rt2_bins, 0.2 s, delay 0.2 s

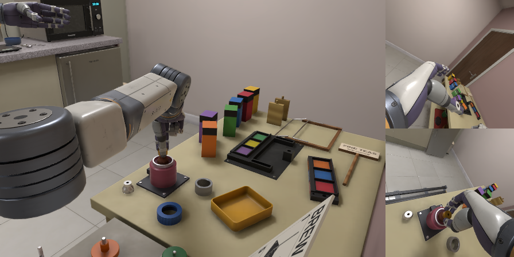R 547 -403 102, 0 0 -100, 76 65 0, 16, tips 14 30 124, 24 61 126, 6 62 125, -10 43 56, -22 42 51. L 587 49 386, 28 -94 -17, -96 -27 -6, 96, tips 15 12 123, 21 -106 124, 4 -106 125, -13 -107 122, -28 -104 102. Camera 30 -847 471, 75 51 -42, 57 -82 2

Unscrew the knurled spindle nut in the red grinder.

0 128 128 128 128 128 208 252 128 128 128 128 128 128 128 128 128 128 128 128 128 128 128 128 128 128 128 128 128 0 128 128 128 128 128 128 128 128 128 128 128 128 128 128 128
